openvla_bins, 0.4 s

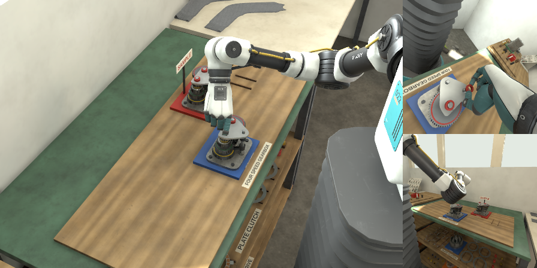R 64 -15 1341, -1 71 71, -1 71 -71, 7, tips 18 32 106, 18 63 108, 7 45 63, -10 43 56, -22 42 51. Camera 1074, 1 -71 -70

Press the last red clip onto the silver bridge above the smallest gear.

128 137 137 128 128 128 0 128 128 128 128 128 128 128 128 128 128 128 128 128 128 128
